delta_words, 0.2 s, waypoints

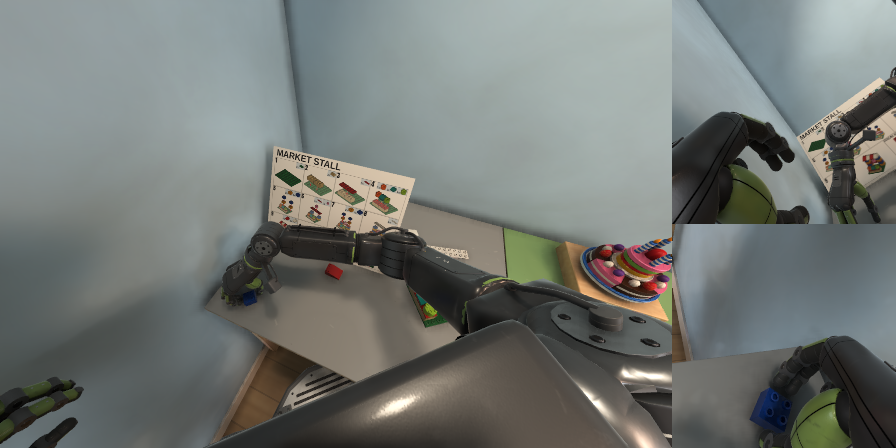R -243 609 241, -1 100 0, -92 -1 -38, 42, tips 15 18 124, 24 75 125, 6 75 125, -10 40 66, -22 39 59. L -342 367 -5, 34 64 69, -29 77 -57, 42, tips 15 -18 124, 24 -76 126, 6 -75 125, -10 -40 66, -21 -39 59. Base. Head -19 51. Camera 637, 0 77 63, 100 0 0

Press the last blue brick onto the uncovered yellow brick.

R down 6 tipaway 0 open 1t500499500m500500500r500500499l500500500 L right 0 tipaway 0t500500500i500499500m500500500r500500500l500500499 B500500500
